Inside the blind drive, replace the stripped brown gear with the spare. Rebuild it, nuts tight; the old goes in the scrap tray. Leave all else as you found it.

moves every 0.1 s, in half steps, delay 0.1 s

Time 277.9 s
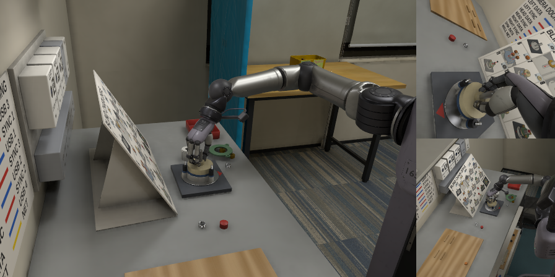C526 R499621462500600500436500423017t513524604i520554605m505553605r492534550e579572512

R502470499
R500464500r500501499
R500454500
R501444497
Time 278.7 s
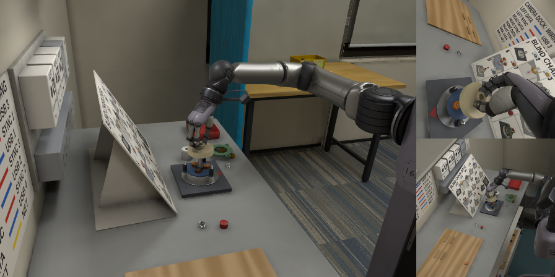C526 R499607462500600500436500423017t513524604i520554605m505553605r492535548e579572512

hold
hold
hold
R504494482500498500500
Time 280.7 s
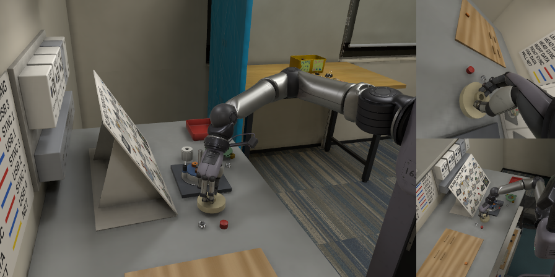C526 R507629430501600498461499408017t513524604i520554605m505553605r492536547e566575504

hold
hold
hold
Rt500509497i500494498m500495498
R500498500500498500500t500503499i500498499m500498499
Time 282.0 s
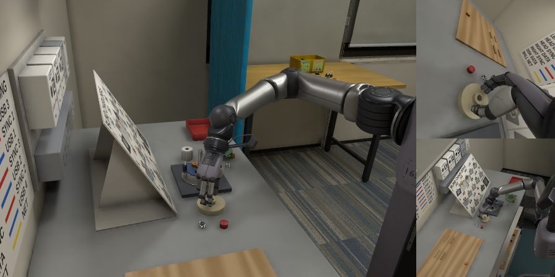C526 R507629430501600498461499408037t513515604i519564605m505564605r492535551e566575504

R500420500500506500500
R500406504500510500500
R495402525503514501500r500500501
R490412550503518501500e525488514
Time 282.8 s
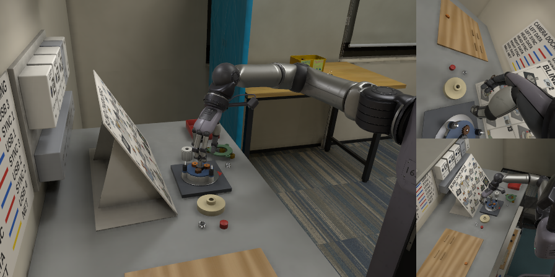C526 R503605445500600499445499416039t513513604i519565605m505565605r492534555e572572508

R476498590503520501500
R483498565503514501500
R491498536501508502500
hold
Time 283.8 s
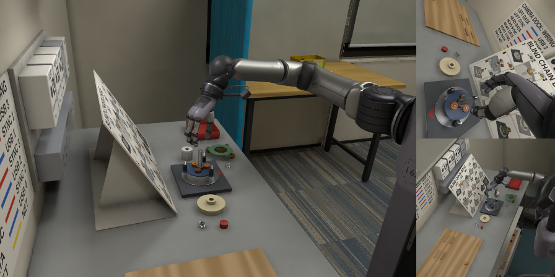C526 R499605462500600500435500424041t512512605i519567606m505563604r492534555e579572512

Rt500480499i494519498m500477465
Rt500485498m501488472
Rm501497486
Rm501498494
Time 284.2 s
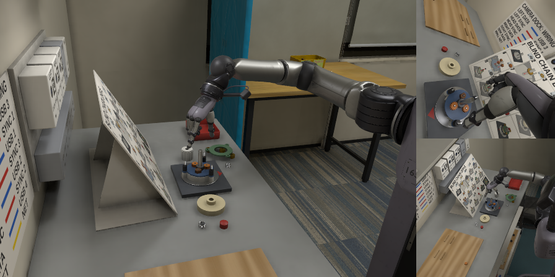C526 R499605462500600500435500424059t512491604i514588604m505537568r492534555e579572512

Rm500500496
R501500497502502499500t500503501i499496501m500501496
R500500496504512500500t500511501i499488501m500501498
R499500494509524500500t500511501
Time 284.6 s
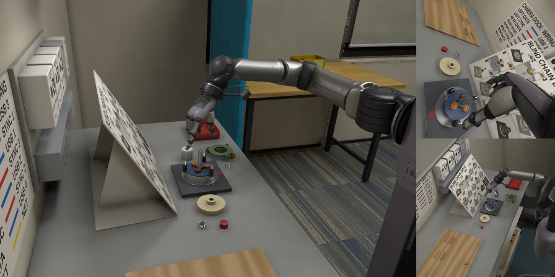C526 R499605462500600500435500424058t512491604i513586605m505537563r492534555e579572512

R499500489516540501500t500513500i500488500
R498500487525556501500t500510500i500488500
R497502481530570502500t500512500i500488500
R496502479535580502500t500513500i500488500
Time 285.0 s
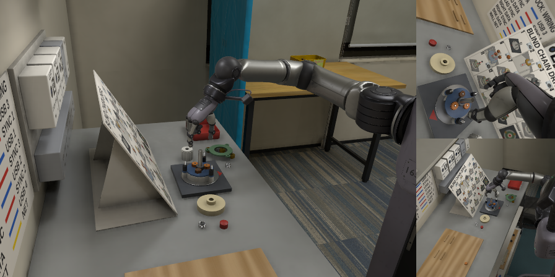C526 R499605461501599511418507443034t512506605i512569605m505537563r492534555e578571511

R496502479537586511500t500510500i500495500
R495504480539586516500t500507500i500495500
R495504482537578519500t501501499i501495499m500500499
R495506482533568517500t500501500i500498500m499500500
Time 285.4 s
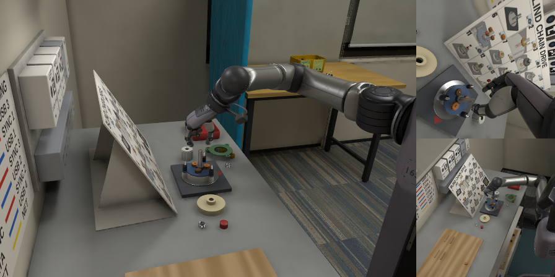C526 R498606459506595530401509491019t512518605i512561605m505537563r492534555e568572506

R498508487525552514500t500503500i500497500m500500499
R499512489518536509500t501508499i501493499m500500498r500500499
R502520495512520505500t500502500i500498500m501500500r500500501
R503530496t500499500i500502500m500500501
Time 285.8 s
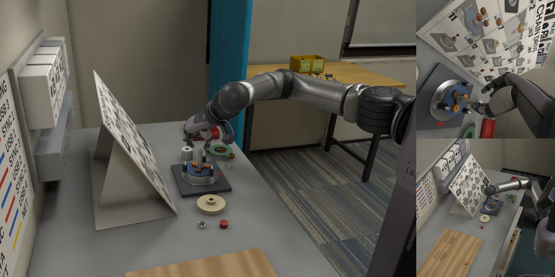C526 R497608457510591541402501522011t513522604i513555605m505537561r492534555e558575497

R502536499r500500501
R502538499
R502536499
R502534499
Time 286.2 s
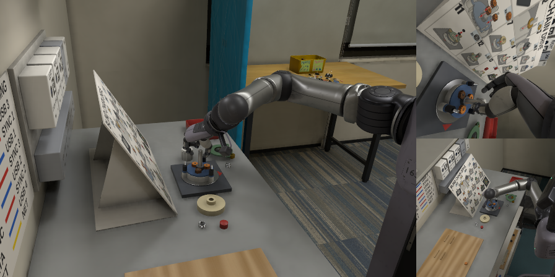C526 R497614457510590542403500524015t513520604i513559605m505537562r492534556e557576496

R502522499
R502510499
hold
hold
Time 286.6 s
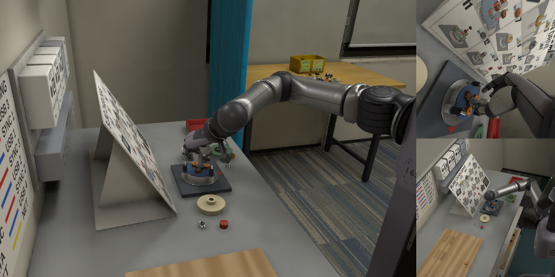C526 R497618457510590543403500524016t513520604i513559605m505537562r492534556e557576496

hold
R501514497
R501528497
R502534499
R502528499
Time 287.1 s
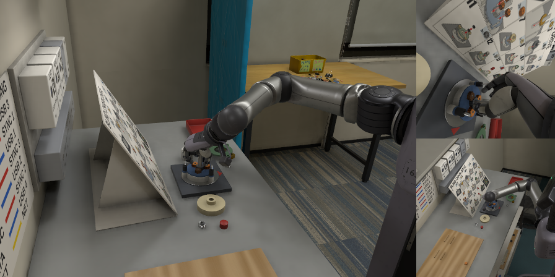C526 R497621457510590543403500524016t513520604i513559605m505537562r492534556e557577496

R502522499
R502518499
R502512499
hold
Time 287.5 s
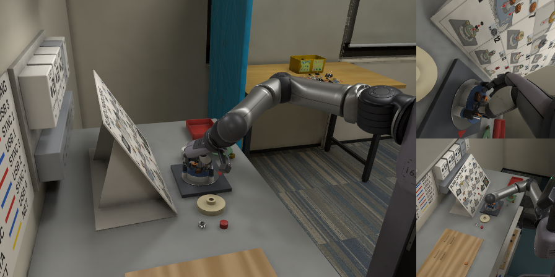C526 R498625457510590543403500524016t513520604i513559605m505537562r492534556e557577496

hold
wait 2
Rt500504500i500497500
Rt500505500i500496500
hold
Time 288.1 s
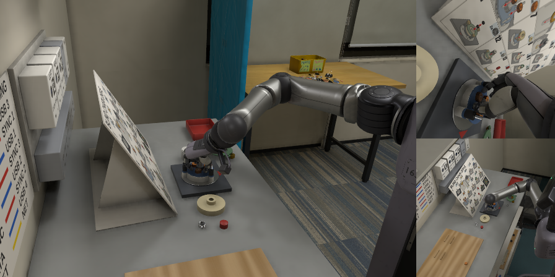C526 R498625457510590542403500524015t513520604i513559605m505537562r492534556e557577496

Rt500504500i500496500
Rt500504500i500496500
Ri500496500
Rt500504500i500495500
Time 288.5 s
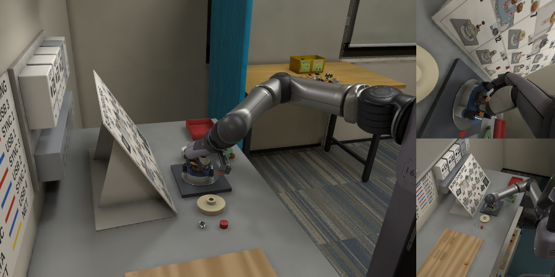C526 R498625457510590542403500524007t513525604i513554605m505537562r492534556e557577496

Rt500502499i500498499
Rt501506498i501494498m500500498r500500498
Rt501508497i501492497m500500497
Rt501505499i501495499r500500497
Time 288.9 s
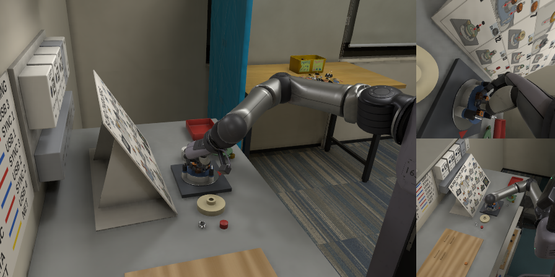C526 R498625457510590542403500524006t513526604i513553605m505537562r492534555e557577496

Rt500503499i500497499m500500497
Rr500500498
Rm500500498r500500498
Rr500501498
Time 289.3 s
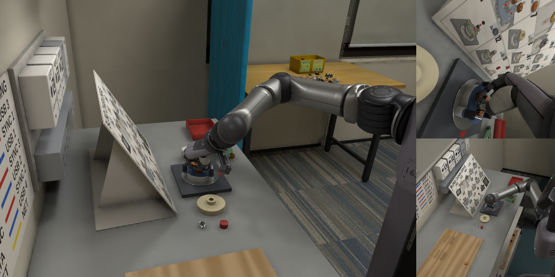C526 R498625457510590542403500524006t513526604i513552605m505537558r492534552e557577496

hold
hold
R502492499
R502488499
R502482499
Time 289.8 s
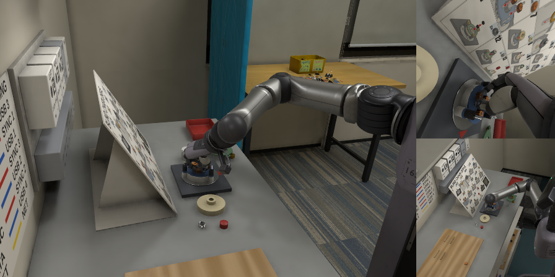C526 R498625457510590542403500524006t513526604i513553605m505537557r492535551e557577496

R502480499
R502476499
R502470499
R502458499
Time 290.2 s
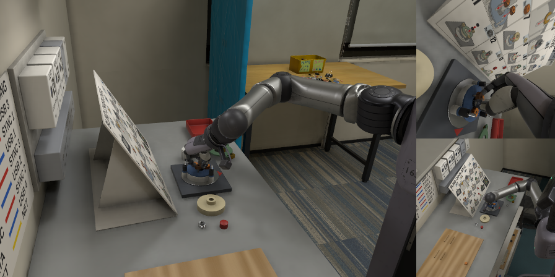C526 R498622457510590542403500524006t513526604i513553605m505537557r492535551e557577496

R502448499
R502440499
R502440499
R499446498
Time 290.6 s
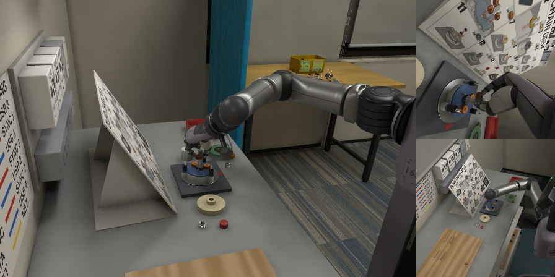C526 R498613457510590542403500524006t513526604i513553605m505537557r492535551e558576497

R499454498500502500500
R501470497
R502484499
hold
